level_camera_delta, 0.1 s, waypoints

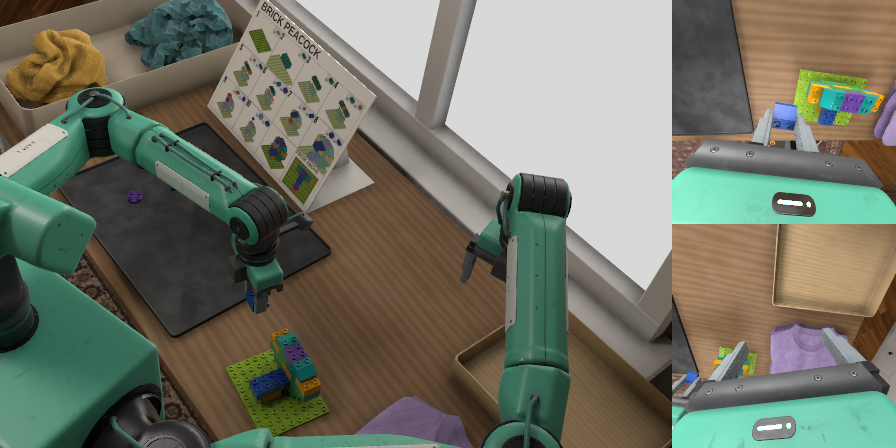R 352 947 765, 0 100 0, 81 0 -58, 110. L -32 1086 836, 1 100 0, 45 0 -89, 31. Camera 1225, 7 73 68, 100 -10 0

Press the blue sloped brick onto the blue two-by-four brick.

R500500500500500500500 L522519413500498500469
